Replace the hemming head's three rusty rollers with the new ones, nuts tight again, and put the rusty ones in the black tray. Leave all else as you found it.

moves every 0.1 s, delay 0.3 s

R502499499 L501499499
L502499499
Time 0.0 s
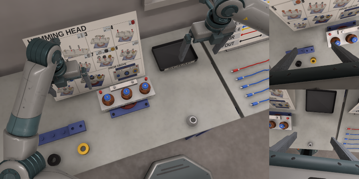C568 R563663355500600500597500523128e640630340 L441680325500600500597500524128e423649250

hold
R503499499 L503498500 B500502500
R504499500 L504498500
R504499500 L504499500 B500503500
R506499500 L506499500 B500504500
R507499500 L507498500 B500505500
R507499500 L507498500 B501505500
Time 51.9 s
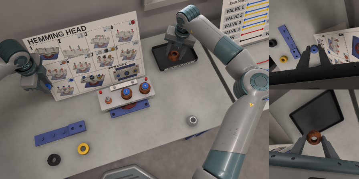C568 R554712386499600499594500466056e598643312 L410694333500600500493500600028e358630265

R527525520501502499500
R516520512
R506511505502501499500
hold
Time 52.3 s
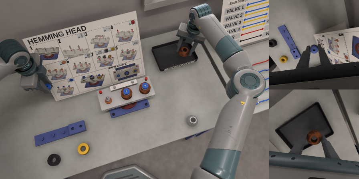C568 R569722397499600499593501463056e595650315 L410694333499600500493500600028e358630265

hold
hold
hold
hold
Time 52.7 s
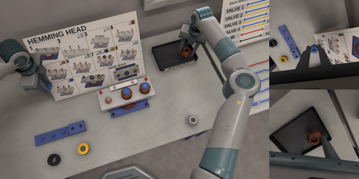C568 R572727399500600500592500462056e593653316 L410694333500600500493500600028e358630265

hold
R498497498
R497496498
hold
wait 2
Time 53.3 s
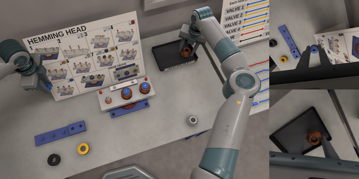C568 R572727399500600500592500462056e593653316 L410694333500600500493500600028e358630265

R500502498
R500507498499500500500
R500514498
R499517499
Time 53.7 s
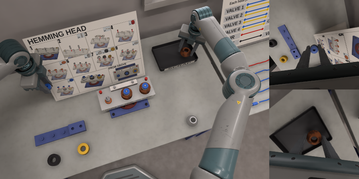C568 R571727399500600500592500462056e593653316 L410694333500600500493500600028e358630265

R499517499
R499512499
R500507498
R499503498
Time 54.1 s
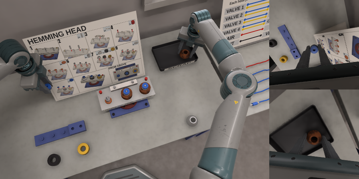C568 R571732400500600499592500462056e592656317 L410694333500600500493500600028e358630265

hold
R499500498501500500515
R499500498500500500509
hold
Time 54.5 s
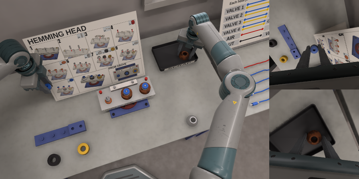C568 R571735400500600500592500462056e592658317 L410694333500600500493500600028e358630265

hold
R500498499
hold
hold
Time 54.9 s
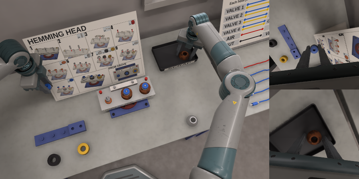C568 R571736399500600499592500462065e592658317 L410694333500600500493500600028e358630265

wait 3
R499491498501500500500
R499482498
R500474496e499485501
R500472492
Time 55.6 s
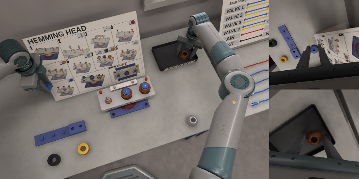C568 R571736400500600499592500462065e592658317 L410694333500600500493500600028e358630265

R500476479500499500500
R500483464500498500511
R501490449500497500500
R501494440500496500500
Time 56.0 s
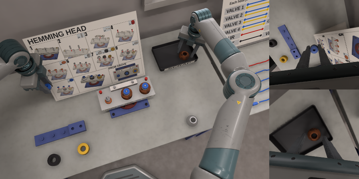C568 R571728398500600500592500462065e593653316 L410694333500600500493500600028e358630265

R501497435499496500500
R500498433499496500500
R500500433499497500500
R500500433499497501500e534502466
